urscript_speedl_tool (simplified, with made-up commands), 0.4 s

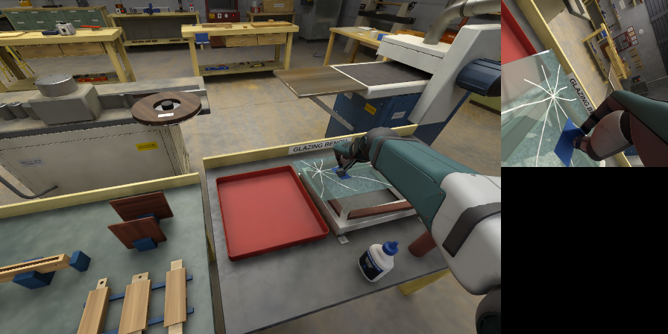R 310 453 483, 31 94 12, -21 -6 98, 0, tips 15 41 123, 17 51 125, 6 45 63. Base. Head 59 43. Camera 622, 0 68 73, 100 0 0

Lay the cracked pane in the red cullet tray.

speedl(in_tool([0.220, 0.007, -0.092, -0.05, 0.33, 0.08]), a=5)
rq_move(255)
set_thumb([0.000, 0.000, 0.000])
set_index([0.000, 0.000, 0.000])
set_middle([0.000, 0.000, 0.000])
set_base([0.000, 0.000, 0.000])
set_head([0.00, 0.00])
